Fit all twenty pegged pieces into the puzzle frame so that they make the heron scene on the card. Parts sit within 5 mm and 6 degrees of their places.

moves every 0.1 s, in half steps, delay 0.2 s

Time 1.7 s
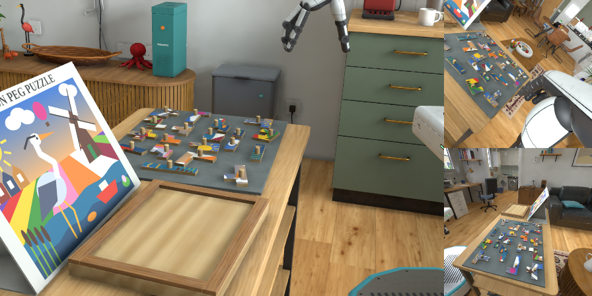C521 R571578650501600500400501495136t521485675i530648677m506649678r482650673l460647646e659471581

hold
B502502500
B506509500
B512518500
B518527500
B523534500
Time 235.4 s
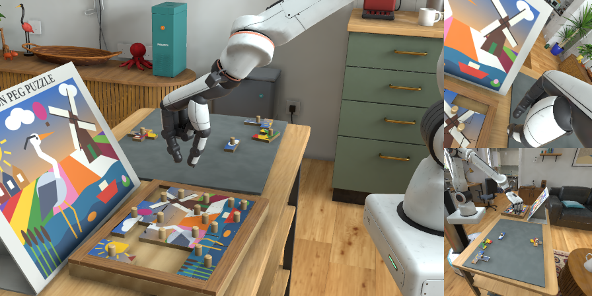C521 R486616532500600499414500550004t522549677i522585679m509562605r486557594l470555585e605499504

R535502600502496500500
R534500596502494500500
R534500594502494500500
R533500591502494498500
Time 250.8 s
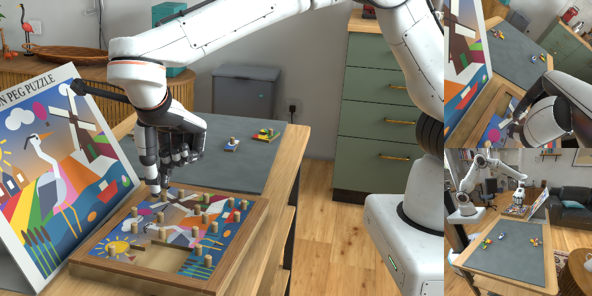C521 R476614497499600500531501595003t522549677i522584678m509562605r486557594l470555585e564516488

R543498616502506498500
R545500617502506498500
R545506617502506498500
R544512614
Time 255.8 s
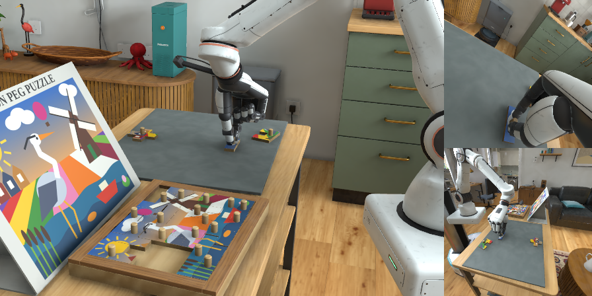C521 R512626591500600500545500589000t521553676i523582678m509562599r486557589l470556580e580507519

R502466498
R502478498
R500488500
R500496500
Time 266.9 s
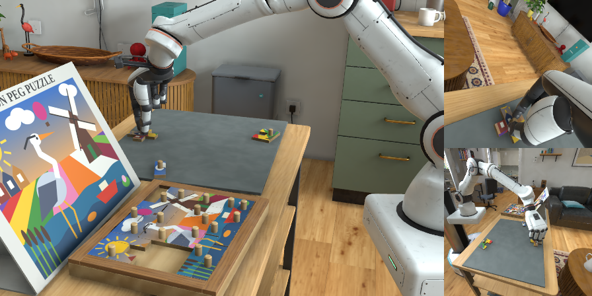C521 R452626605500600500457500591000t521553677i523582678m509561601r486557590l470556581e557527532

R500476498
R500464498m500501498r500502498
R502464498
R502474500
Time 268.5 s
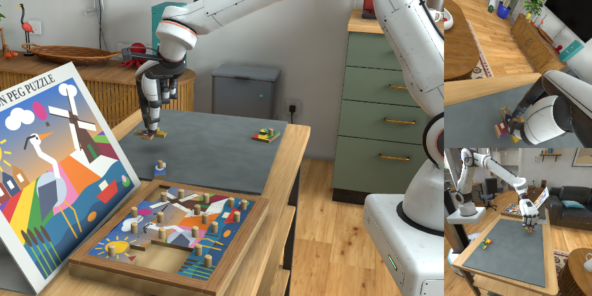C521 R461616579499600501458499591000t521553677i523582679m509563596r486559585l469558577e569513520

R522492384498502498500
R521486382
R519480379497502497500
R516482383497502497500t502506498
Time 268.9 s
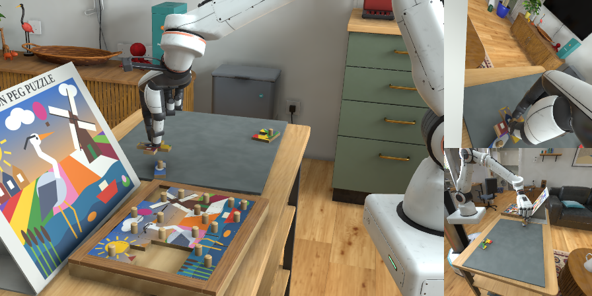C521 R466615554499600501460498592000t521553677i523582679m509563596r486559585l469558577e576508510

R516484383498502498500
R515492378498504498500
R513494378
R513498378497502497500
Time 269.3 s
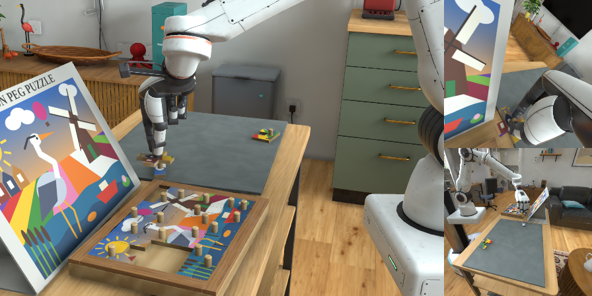C521 R469612532499600501462498592000t521553677i523582679m509563596r486559585l469558577e581505502

R512500382
R510500381497502497500
R511500379496504499500
R509500379
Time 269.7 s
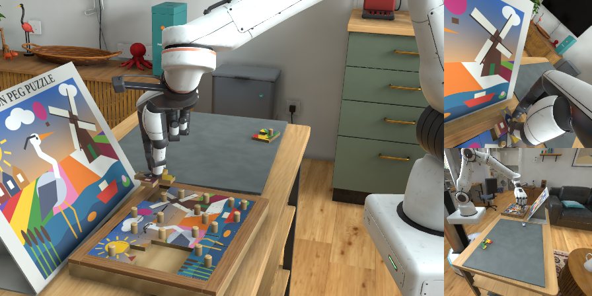C521 R472611503499600502464498593000t522553677i523582679m509563596r486559585l469558577e582505495

R509500379497502497500
R509498379
R508500383498502498500
R508502393498502500500
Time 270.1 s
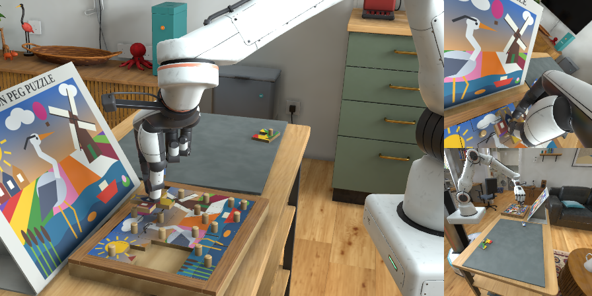C521 R473611481499600501466499594000t522553677i523582679m509563596r486559585l469558577e578508487

R506506409496502499500
R505512433
R504518456
R503522478
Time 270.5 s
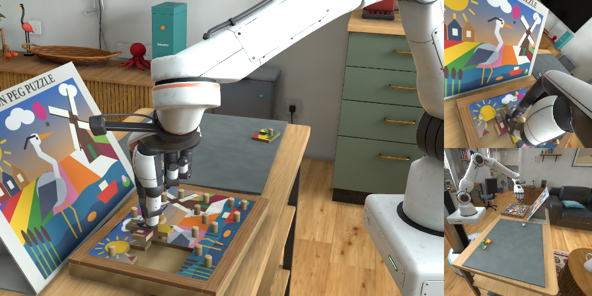C521 R475612456500600501468499595000t522553677i523582679m509563596r486559585l469558577e574512478

R502522492
R502518500
R502510502
hold
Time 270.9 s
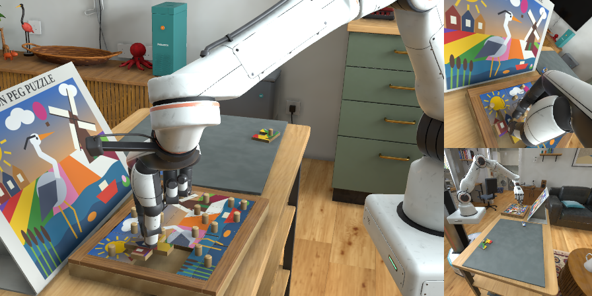C521 R475617452500600501468500595000t522553677i523582679m509563596r486559585l469558577e572515474

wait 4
R501498504
hold
hold
hold
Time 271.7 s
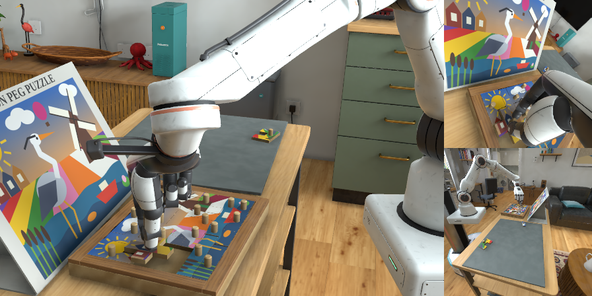C521 R475618452500600500468500595000t522553677i523582679m509563596r486559585l469558577e571515474

hold
R503498505500498500500
R503500505
R501504504500498500500
R502506502
R502508502
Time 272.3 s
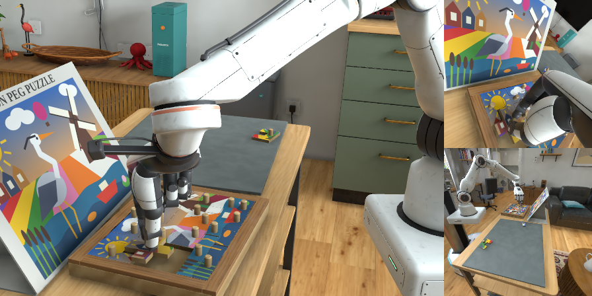C521 R475619452500600500467500594000t522553677i523582679m509563596r486559585l469558577e572515474

R502506502
R502504502
R502502500
R502502500
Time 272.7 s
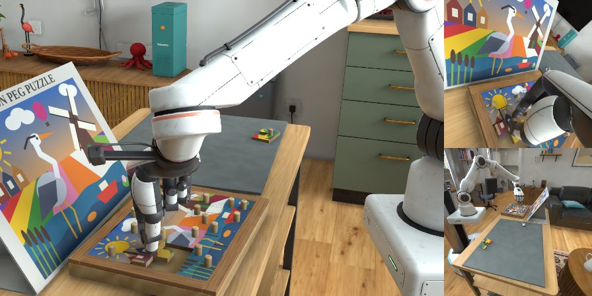C521 R475621452501600500466500594000t522553677i523582679m509563596r486559585l469558577e571515474

R500502502
hold
R502498502
hold
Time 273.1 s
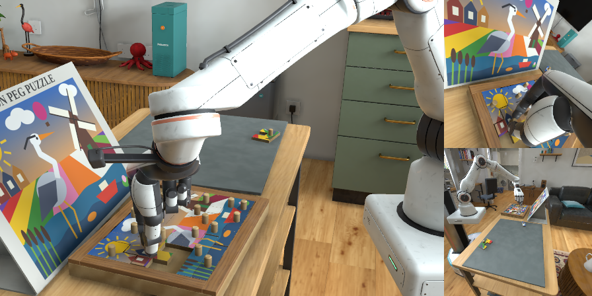C521 R475621452500600500467500594000t522552677i523581679m509563596r486559585l469558577e571515474

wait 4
Rt501505499
Rt500502499i500498499
Rt500499500i500501500
Rt500499500
Rt500498500i500502500
Rt500498500i499503500
Rt500497500i499504500
Ri499502500m500500502r500500501l500500501
Rt500499500m500499505r500500503l501498503
Rm500498505r500500504l501498505
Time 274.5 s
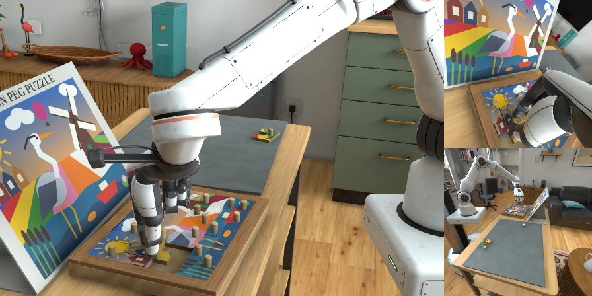C521 R475621452500600500467500594004t521549677i522584678m509563596r486559585l469558577e571515474

Ri500499500m500498505r500500503l501498504
Rm499500503r500500503
Rm499500503r500500503l500500503
R502490502m499501503
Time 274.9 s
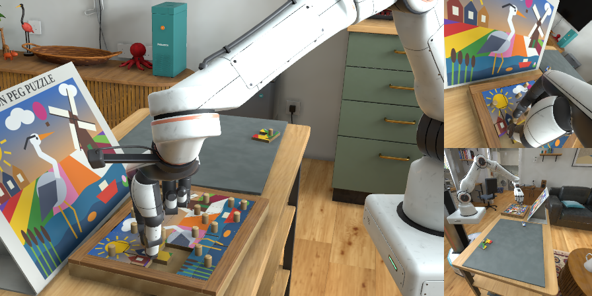C521 R475621452500600500467500594004t521548677i522585679m509561601r486559589l470555582e571515474

R502482502500500502500r500499502
R504472509
R510466519r500499501
R520470546500504500500r500499501
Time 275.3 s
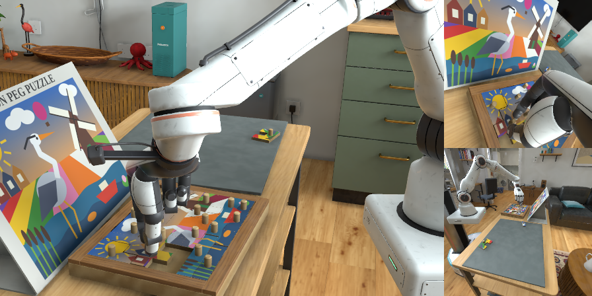C521 R475620452500600500466500594004t521548677i522584678m508562605r486559592l470555584e571515474

R532484577
R539496599500506500500
R543496608500506500500
R546498613500506500500
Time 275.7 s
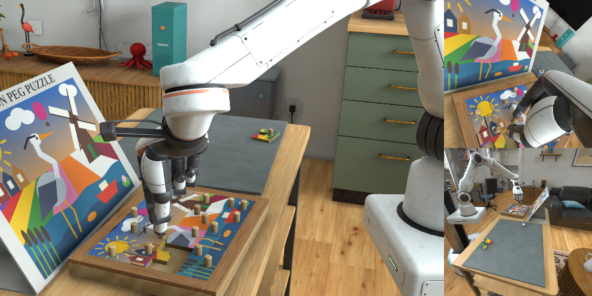C521 R479615462500600500468500595004t521548677i522584678m508562605r486557594l470555585e577510480

R548498615500506500500
R548498613502508498500
R548498615502508498500
R546498615502506500500
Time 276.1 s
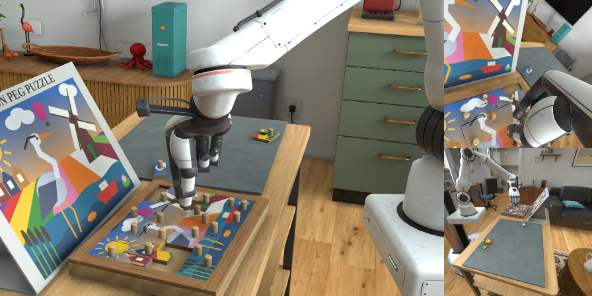C521 R487615482499600499471501596004t521548677i522584678m508562605r486557594l470555585e588503491

R546498615504506501500
R546500613504508499500
R544502613504508499500
R545508617504506499500
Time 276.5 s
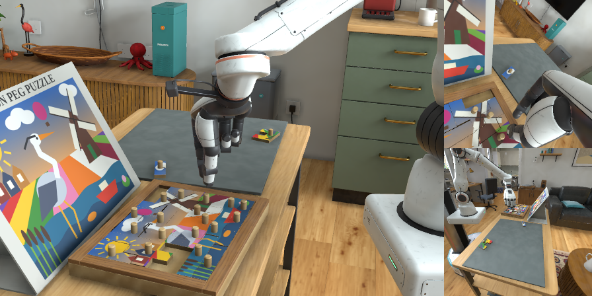C521 R498615510499600498476501597004t521548677i522584678m508562605r486557594l470555585e600500499

R546512613504506501500
R546510613504508501500
R546504613504508499500
R546502615504506499500
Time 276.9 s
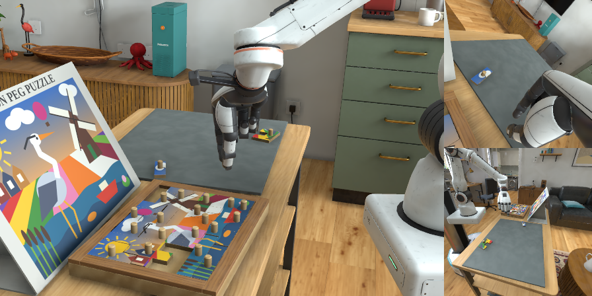C521 R508616535499600499481501598004t521548677i522584678m508562605r486557594l470555585e608499502

R546500615504506501500
R546500615504508501500
R545500617504508499500
R546500615504508499500
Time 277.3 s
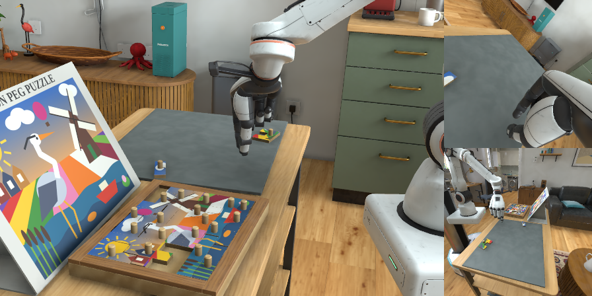C521 R517617559499600498485502599004t521548677i522584678m508562605r486557594l470555585e612499503

R547500617504508499500
R546500615
R544500613506506499500
R541498601506508499500
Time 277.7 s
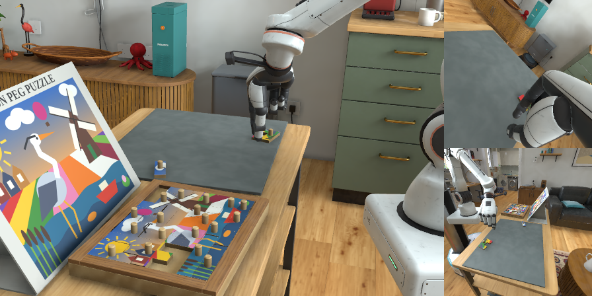C521 R527618584500600498490502599004t521548677i522584678m508562605r486557594l470555585e610499505

R534498586504506499500
R524500559
R514506536504502501500
R506508518
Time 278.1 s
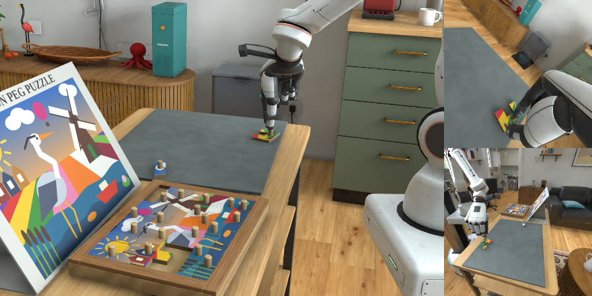C521 R536618605500600498494502600004t521548677i522584678m508562605r486557594l470555585e606499511

R501508506
R500504500502502498500
hold
hold
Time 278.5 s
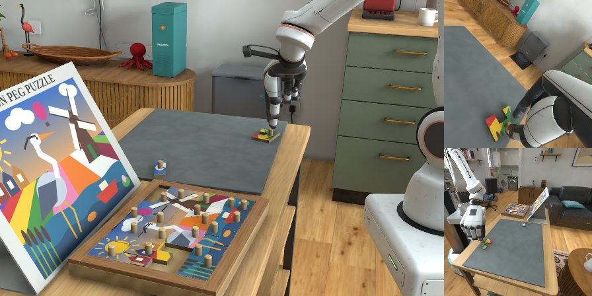C521 R538620610499600499495501600004t521548677i522584678m508562605r486557594l470555585e604500513

hold
hold
R498498498
R498500498
R498500498
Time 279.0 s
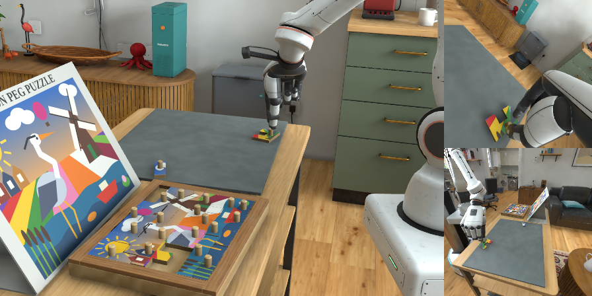C521 R538620610500600500495500600004t521548677i522584678m508562605r486557594l470555585e604500513

hold
hold
R500504500
R500508500
R502518500
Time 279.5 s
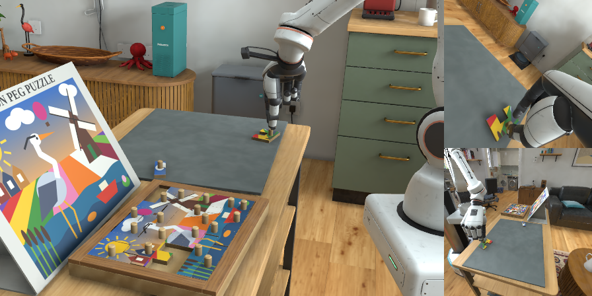C521 R538620610500600500495500600004t521548677i522584678m508562605r486557594l470555585e604500513

R502526498
R500524498
R500512500
R500502500
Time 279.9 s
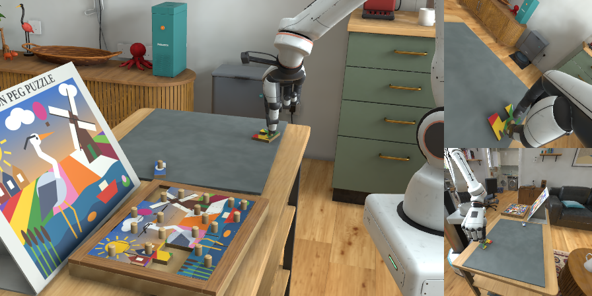C521 R538624610500600500495500600004t521548677i522584678m508562605r486557594l470555585e602500515

hold
hold
Rt500507500i501494500
hold
Rt500507500i501493500
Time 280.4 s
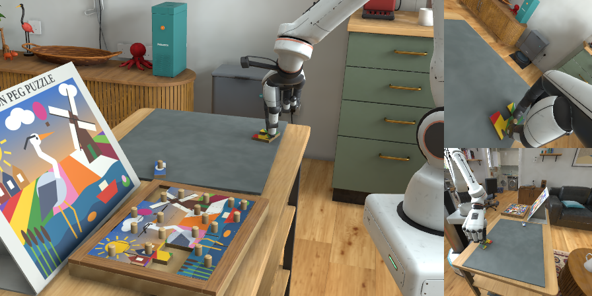C521 R538626610500600500495500600004t521548677i522584678m508562605r486557594l470555585e602501516

Rt500504498i500496498
Rt501506497i501494497m501500496r500500497l501501497
Rr500500496
Rm500500495r500500496l501501496
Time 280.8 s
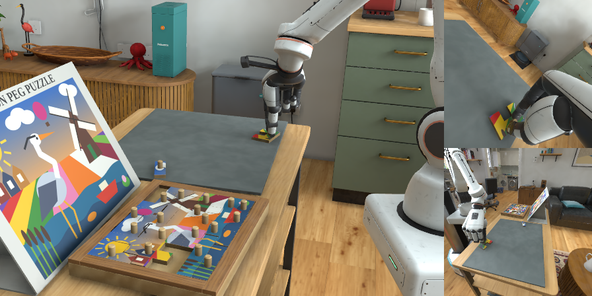C521 R538626610500600500495500600000t521551678i523581679m508562605r486557594l470555585e602501516

Rm500500495r500500496l500500496
R500494498
R500488498m500500496r499501497l500501497
R500476500
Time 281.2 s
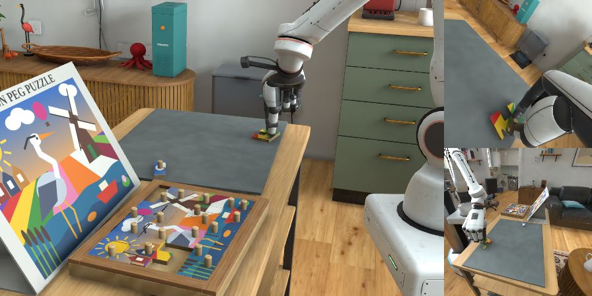C521 R538626610500600500495500600000t521552677i523581678m509562600r486557589l470557580e602501516

R500464500500498500500r499502498
R500464500
R502478498
R500492498
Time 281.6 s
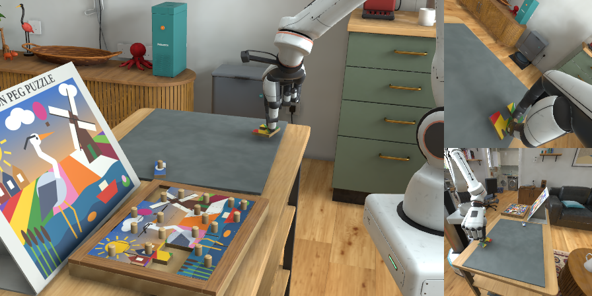C521 R537622610500600500495500600000t521552677i523581678m509562596r486558586l469558577e604500514

R500496500
hold
hold
hold
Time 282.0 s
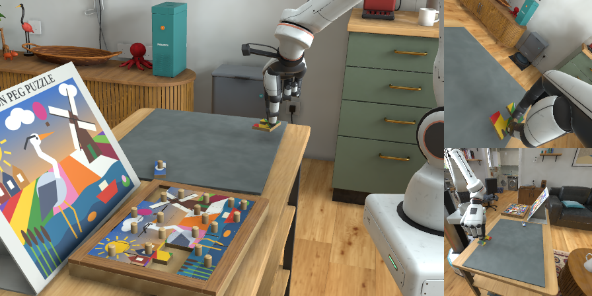C521 R538618610500600500495500600000t521552677i523581678m509562596r486559585l469558577e605500512

R496494483
R490488465
R482488443
R478494425500498500500
R470496405500496500500
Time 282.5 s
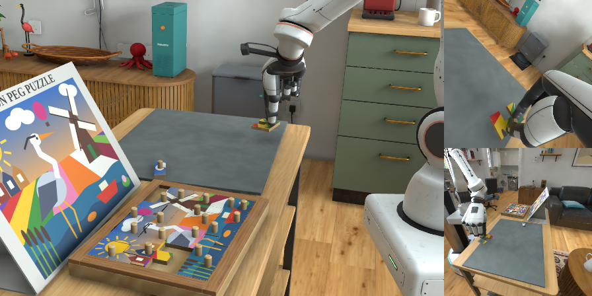C521 R536617606500600500495500600000t521552677i523581678m509562596r486559585l469558577e606499511

R467498392498496500500
R464500385
R464502385496496499500
R464502385
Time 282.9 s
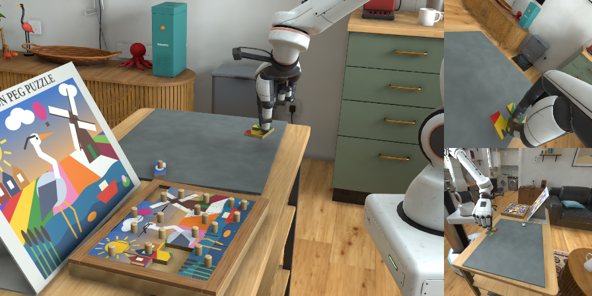C521 R530616587500600502493498600000t521552677i523581678m509562596r486559585l469558577e612499504

R463502383496496501500
R463500383496496501500
R463496383494496499500
R463488383494496499500
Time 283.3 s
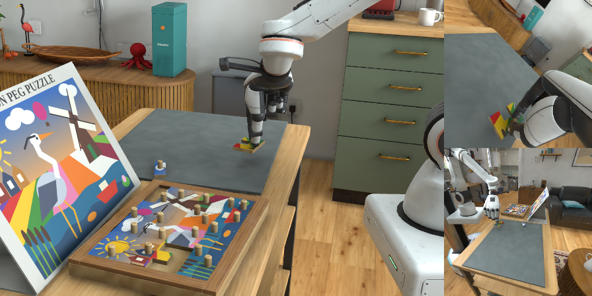C521 R523616563499600502491498600000t521552677i523581678m509562596r486559585l469558577e615499502

R464484387494496499500
R464484385494496499500
R466486388494494499500
R465490383
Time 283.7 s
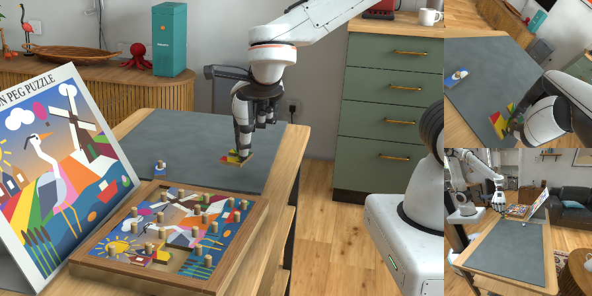C521 R515614538499600502489497599000t521552677i523581678m509562596r486559585l469558577e614499502

R463496383494496499500
R463500383494496499500
R464500385496496499500
R464500385496496499500
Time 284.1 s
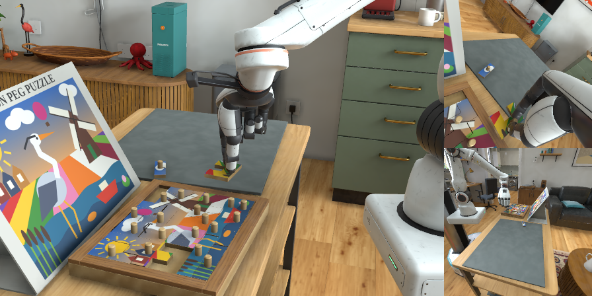C521 R507611513500600502486498599000t521552676i523581678m509562596r486559585l469558577e606499500

R462500385496496501500
R464500387496496501500
R463500383496496499500
R464502385496496499500
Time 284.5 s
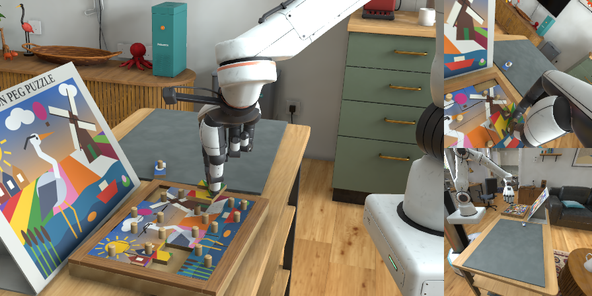C521 R499611488500600502484498599000t521552676i523581678m509562596r486559585l469558577e595501493

R465502390496496499500
R469502401496496501500
R472504416496496501500
R479512438
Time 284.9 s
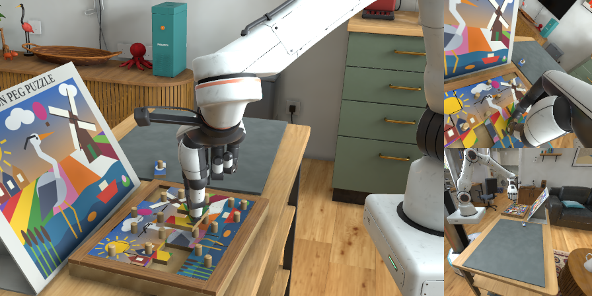C521 R493612467500600502482498598000t521552676i523581678m509562596r486559585l469558577e583507482

R487518456
R494522480
R497522495
R500518502498498500500
